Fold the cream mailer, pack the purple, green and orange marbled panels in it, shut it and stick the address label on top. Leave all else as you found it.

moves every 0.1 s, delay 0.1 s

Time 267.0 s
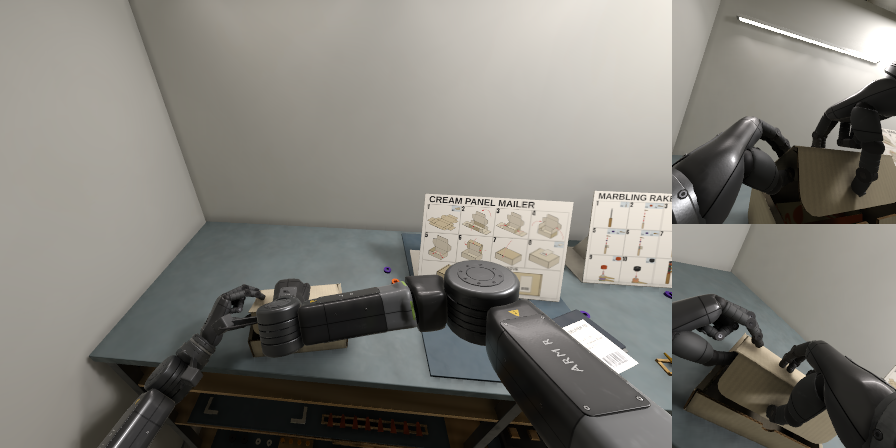C535 R472632345498597526492474596059t514509625i524583625m506583625r490541562l478540556e554579310 L453632351580527554520572434015t512471624i523442624m508439624r490457557l478458552e405630235 E500535

Rt500502500m500499500r500501498 L480498503499501503500e486491504
Rt500501500i501500500r500501500l500499500 L484499508498503507500t501500501m499499501r500500502l500500502e482488511
Rt500501500r500500502l500499502 L488500514497504511500t500498500r500500502l500500502
L491501520496505514500t499498500r500500502
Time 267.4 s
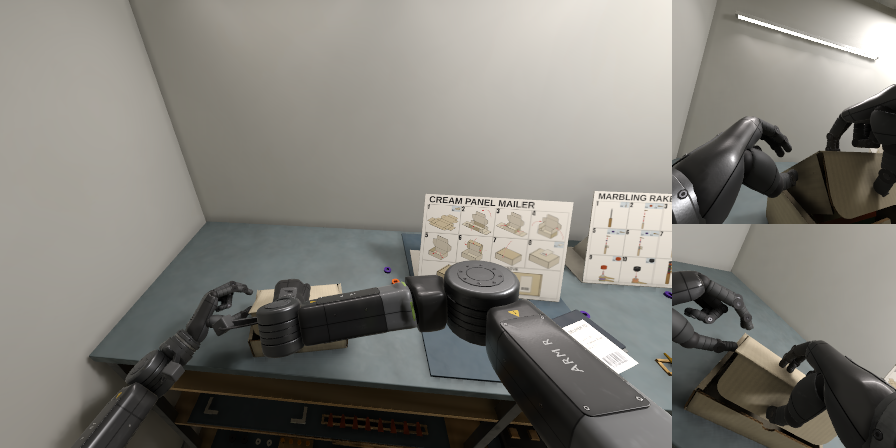C535 R472632345498597526492474596061t514508625i524583625m506583625r490541560l479540554e554579310 L444632353580533551514572432026t516475624i523434625m506433625r490459562l478460557e400626237 E500535

Rt501505500i499499500 L493501523495506516500i500499501r500500502
Rt501508500i499498500m500497500r499500499l500500499 L495501525494507518500l500500501
L496501525494507519500r500501501
Rt501508500i500497500r500501498l500501498 L497501523494507519500r500501501l501500501
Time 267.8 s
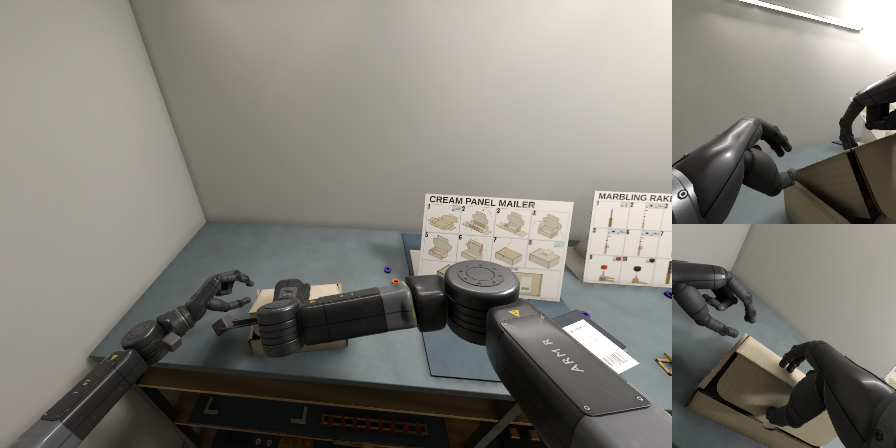C535 R472632345498597525492474596060t514508624i524583625m506583625r490541561l478540555e554579310 L442633362575552541492568427025t515474624i523433626m506433625r490459565l478460558e389616249 E500535

Rr500501498 L499502521494508518500
Rt501506500i500498500 L501502518495510517500r500500501
Rt501504500i500499500m500498500 L504504516495511516500
Rt500503500r500500501l501500501 L505504514495512517500
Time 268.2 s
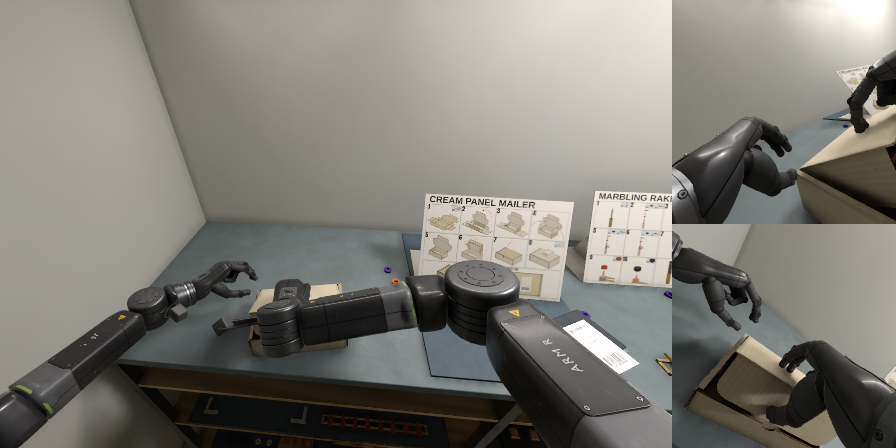C535 R472632345498597526492474596060t514508625i524583625m506583625r490542559l478541554e554579310 L441636369564571528469558425025t515474624i523433626m506433625r490460566l479460559e385603263 E500535

R501500499m500499500r500499502l501499501 L507505513495512516500
Rt500502500i500501500r500499503l501499502 L507507511495510514500
Rl500499502 L507512509496508512500
Rr500500502 L506518505497506508500
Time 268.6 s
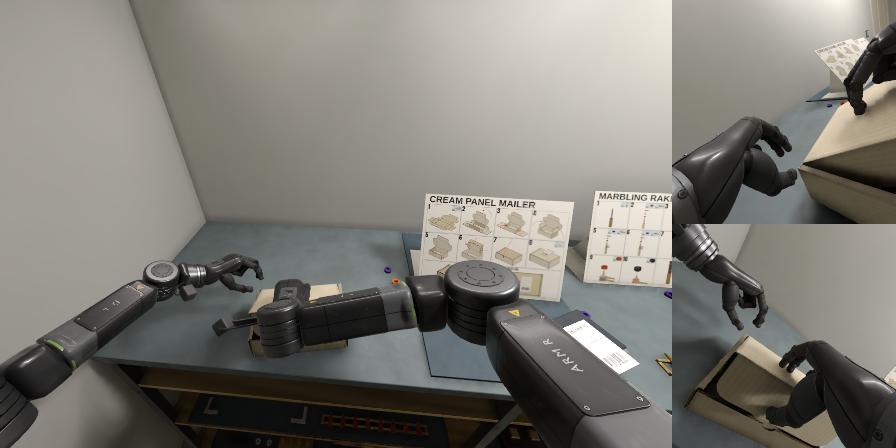C535 R472632345498597526492474596061t514507624i524583625m506583625r490541561l479540555e554579310 L442639374552584514447544428025t515474624i523433626m506433625r490460566l479460559e388595276 E500535

Rt501506500i500498500 L505524500499503504500
Rt501509500i500496500m500497500r500500499l500500499 L505523495500501502500
Rr500500497l501501498 L503516490
Rt500508500i499498500 L503506490
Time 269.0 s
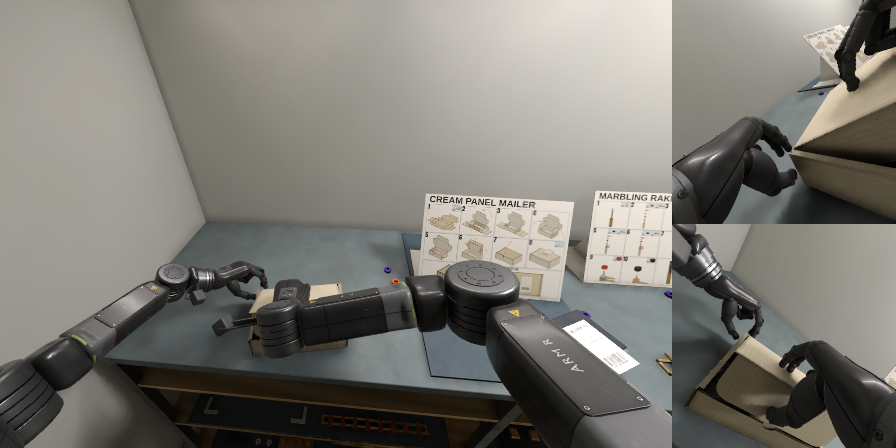C535 R472632345498597526492474596060t514508624i524582625m506583625r490541562l478540556e554579309 L444648374547588511442540429025t515474624i523433626m506433625r490460566l479460559e392597280 E500535

Rt500505500r500501498l500501498
Rt500504500i500499500m500498500
Rt500503500r500500501l500500501
Rt500502500i501500500m500499500r500499502
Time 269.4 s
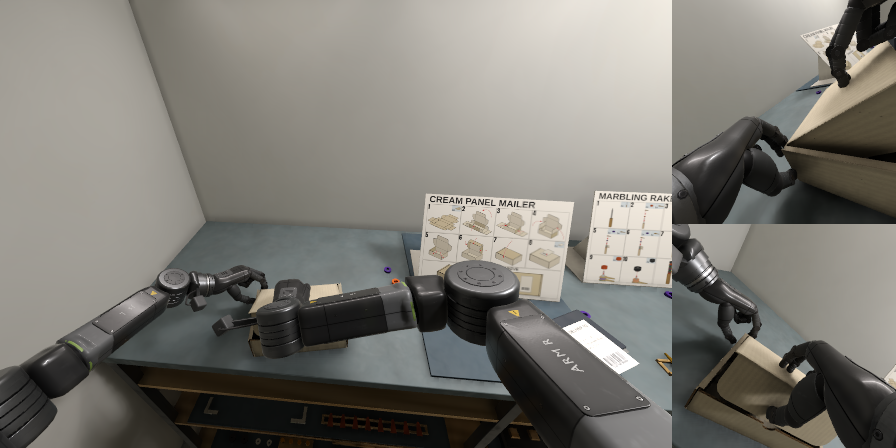C535 R472632345498597526492474596060t514508624i524583625m506583625r490542559l478541554e554579310 L444650372547588511442540429025t515474624i523433626m506433625r490460566l479460559e391598278 E500535

Rr500499503l501499502
Rt501502500l500499502
Rt501505500i499499500
Rt501507500i499498500m500498499 L500499499
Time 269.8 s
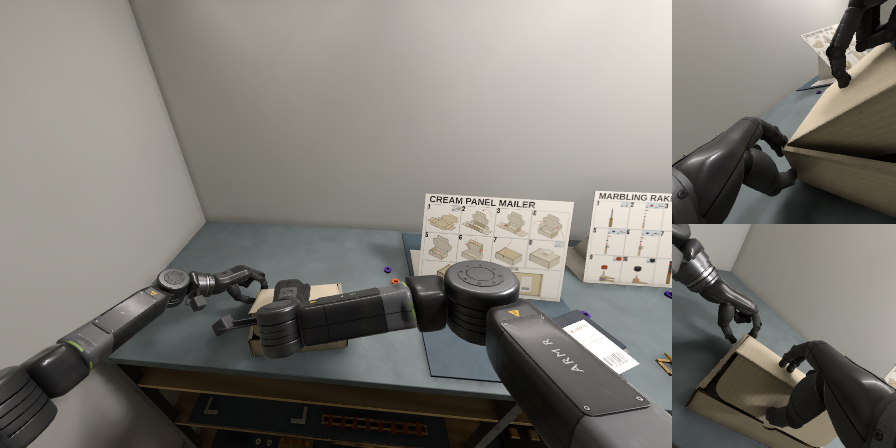C535 R472632345498597526492474596062t514506624i524583625m506583626r490541562l479540556e554579310 L444650372547588511442540429025t515474624i523433626m506433625r490460566l479460559e391598278 E500535

Rt501508500m500497499r500501498l501501499
Rt500507500l501501498
Rt500506500m500498500
Rt500505500i500499500
R501500500t500503500m500499500
R501501503r500500501l500499501
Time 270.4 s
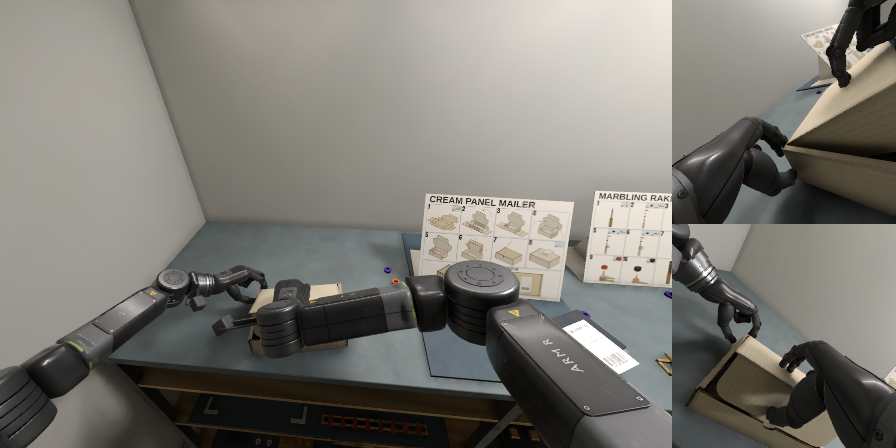C535 R472632345498597526492474596061t514507624i524583625m506583625r490541560l479540555e554579310 L444650372547588511442540429025t515474624i523433626m506433625r490460566l479460559e391598278 E500535

R501503507500499500500t501503500r500499502l500499502
R501504510
R501505510499498500500t501507500m500498500
Rt501510500i500498500m500498500r500501499l500501499 Li501501499
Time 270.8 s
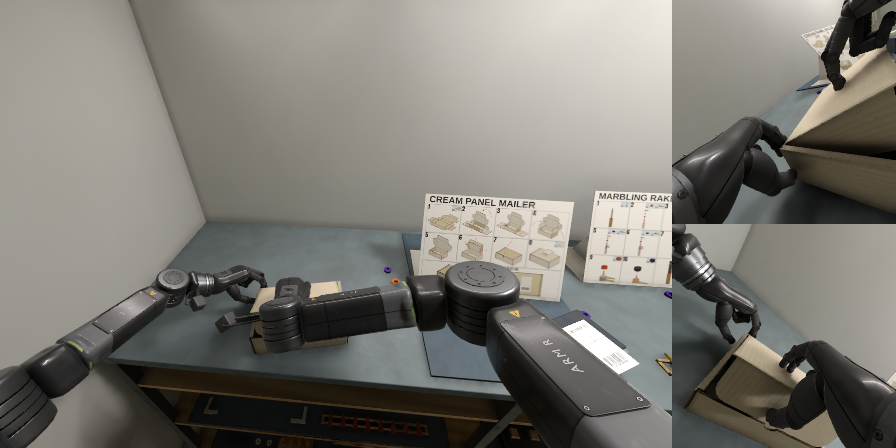C535 R472633347498597526491474596063t514505624i524583625m506583625r490541562l479539556e554579310 L443650372547588511442540429026t515474624i523433626m506433625r490460566l479460559e391598278 E500535

Rm500498500r500501498l500501498
R501500500t501508500i500499500r500500497
Rt501506500r499500498
Rt501505500i500501500m500499500r499500500
R501503500502500500500t501504500r500500501l501500501
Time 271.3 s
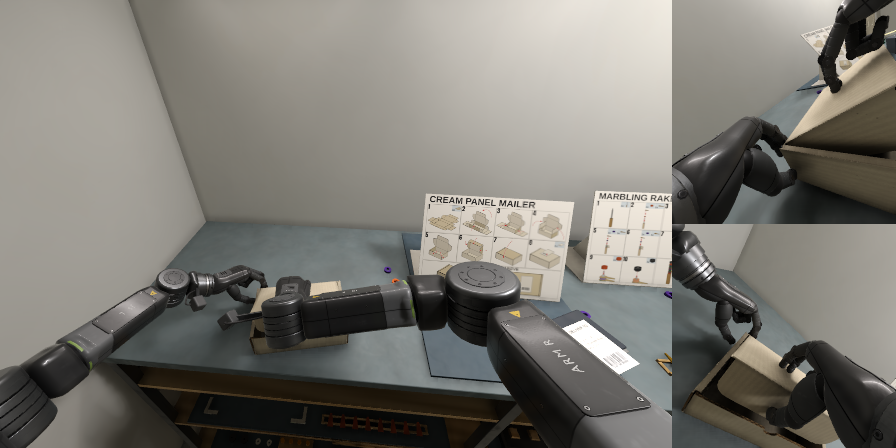C535 R472633348498597525489475596061t514507624i524582625m506583625r490541560l478540555e554579309 L443650372547588511442540429026t515474624i524433625m506433625r490460566l479460559e391598278 E500535

R502507499505500501500t501503500r500500502
R502510498508499501500m500500501r500500502l501499502 Li500502500
R502511497510499501500r500500502l500499502
R502509498508499501500t500506500i500499500
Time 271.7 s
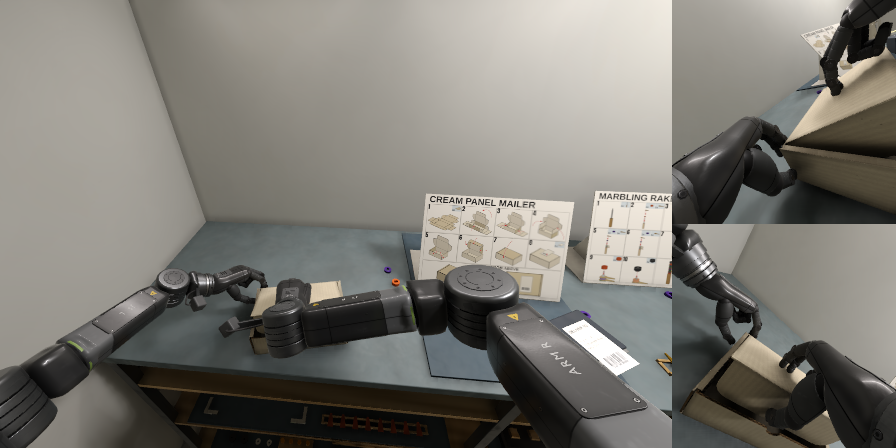C535 R472635348497595530489470595063t514505624i524583625m506583625r490541562l479540556e555581309 L444650372547588511442540429026t515474624i524433625m506433625r490460566l479460559e391598278 E500535

Rt500508501m500499500l500500499
Rm500498500r500500499
R501501500r500500498
Rt501510500i500498500m500497499l500501499
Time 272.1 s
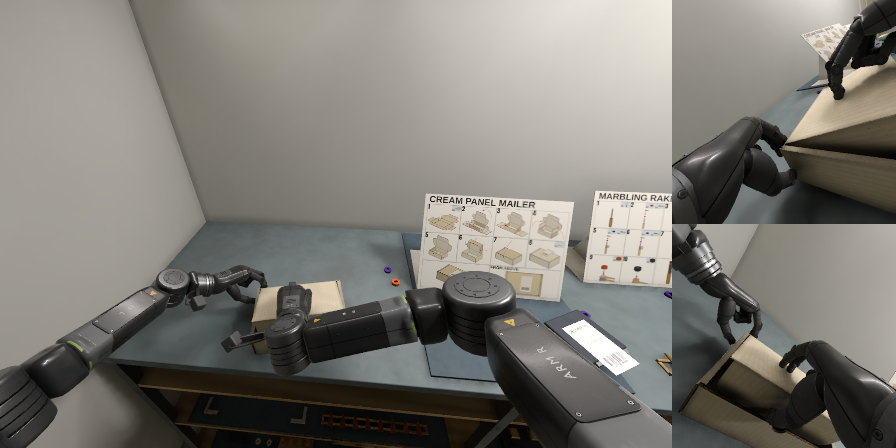C535 R472638348496593537488463592062t514506624i524583625m506583625r490541562l479540556e554583308 L443650372547588511442540429025t515474624i523433625m506433625r490460566l479460559e391598278 E500535

Rt501510500r500501498l500501499
hold
Rt500509500
R502499498496500500500t500504500i500499500m500498500e500496501 Li501501500
R502499495490500499500t500499500i500501500m500501500r500499501e501492502
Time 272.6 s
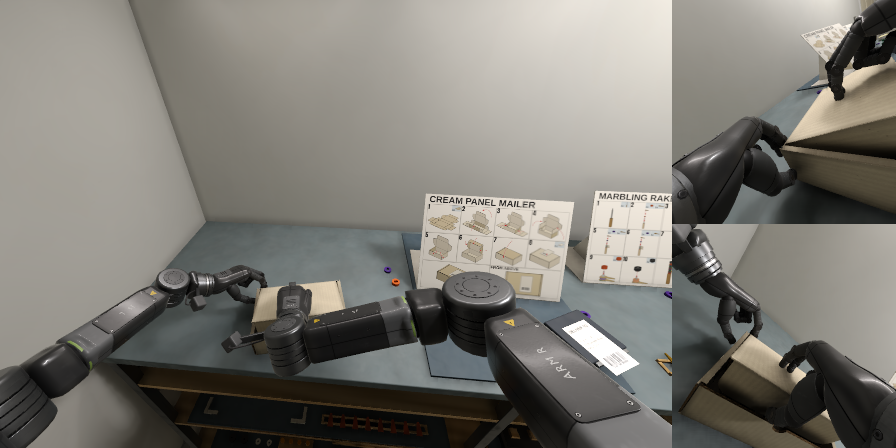C535 R472638348496593537488463592061t514507625i524582625m506583625r490542560l478541555e554583308 L443650372547588511442540429025t515474624i523433625m506433625r490460566l479460559e391598278 E500535

R502500493485500498500i500501500e501490503
R502501492482500498500t500498500i500501500m500501500e500494502
R502502492482500498500t500499500i500501500m499500500
R502502493483500498500t500497500i500503500m500502500 L500498499500500500500
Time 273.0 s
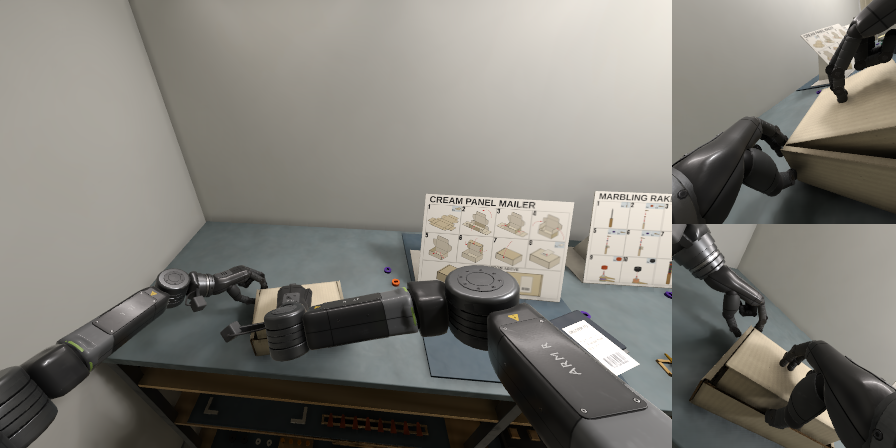C535 R472638345498598521488479597067t514504624i524585625m506587625r490541561l478541555e555581309 L444650372547588511442540429025t515474624i524434625m506433625r490460566l479460559e391598278 E500535

R502505494483500498500i500507500m500504500r500500502l500500502 Li499499500
R501506495483500498500t501499500i500507500m501503500
R501505497487500499500t501500500i500504500m501502501r500500502
Ri499500500r500500502l500500502
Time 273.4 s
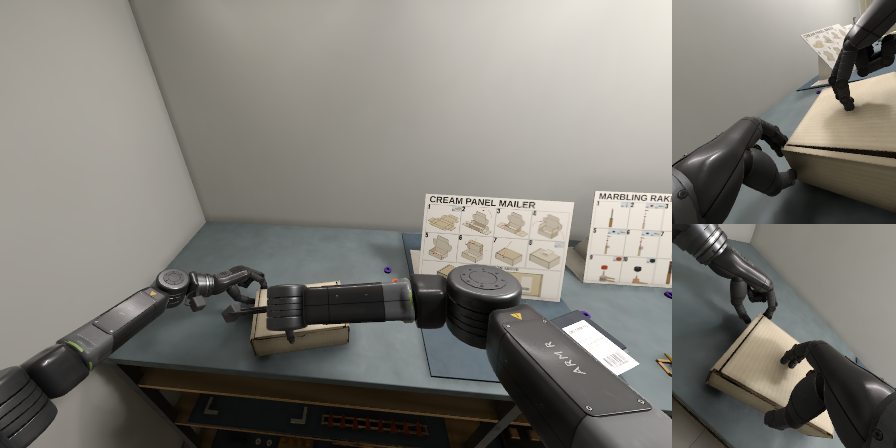C535 R473640343501600499488501599076t514502624i524592625m506593625r490541562l478540556e554580309 L444650372547588511442540429025t515474624i524433625m506433625r490460566l479460559e391598278 E500535

Ri500499500m501499501r500500502
Rr500500502
Rl501499501
R501498498m500498501r500499501l501499501 L500495500t500496500i500504500m500504500
R503486498m500498501 L497484503t500491500i500505500m500506500
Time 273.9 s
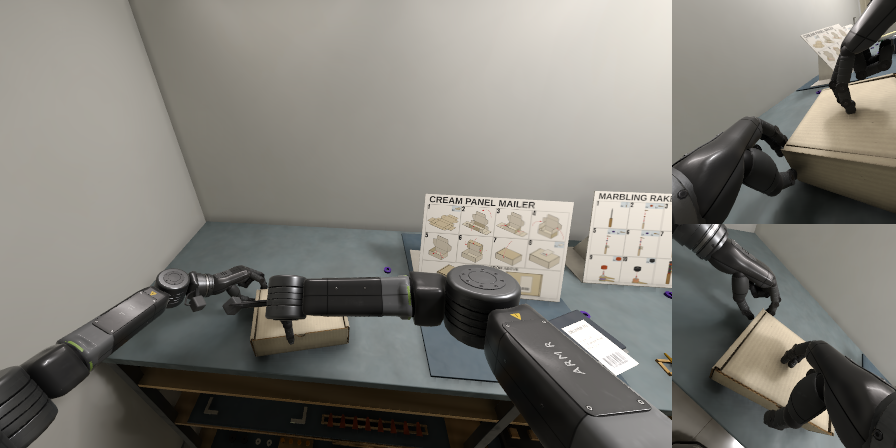C535 R473640343501600494488507599076t515502624i524592625m506594625r490541565l478540558e554580309 L443650372547588511442540429025t515474624i523433625m506433625r490460566l479460559e391598278 E500535

R510476500500500500500m500497501e509485504 L494472503t500493500i500505500
R526473503501502500500m500499500e524483504 L494462498502501500500i500506500m500506500
R543480504502504500500m500500499e537487501 L497460488504503501500t500496500i500505500
R554485505502505500500e548492497 L501464475508505502500t500495499i500503499m500503499
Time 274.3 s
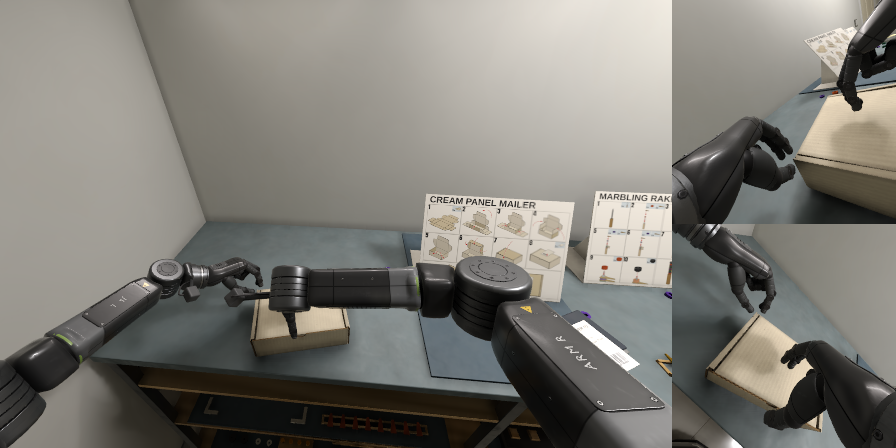C535 R477634342501600494488506599075t515502624i524592625m506591626r490540566l479539559e558576310 L442641372547587511442541430012t515466624i524439626m506440626r490460566l479460559e388593278 E500535

R558486506503505500500e549491494 L505471463511507502500t500501500i500501500m500501500
R559488506503505500500e551493490 L508478455513509502500t500498499i500502499m500502499
R559488506503505500500e550491487 L507481458513508502500t501490497i499506499m499506498r500500498l500500499
R558489506502505500500e549491484 L505489473508505501500t502481493i498510497m499509496r500500497l500500497
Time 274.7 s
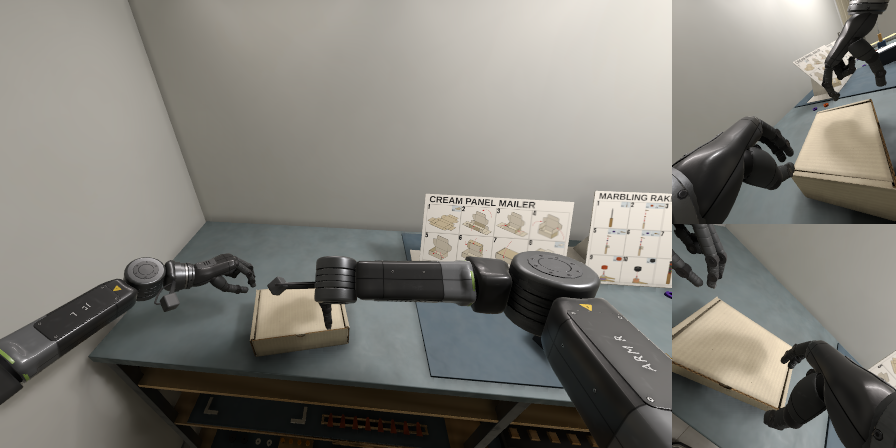C535 R498629345501600497495503600075t515502624i524592625m506592625r490540566l479539559e578573308 L442629361546587519435548441006t515464624i524443625m506443625r490460566l479460559e378588267 E500535

R553490506502504500500 Lt500504501i500498501m500498501r500501500l500501500
R533493503 Lt499507503i501497501r500500502l500500501
R512497501500501500500 L501499500500501500500i501497501r500500502l500500502
hold
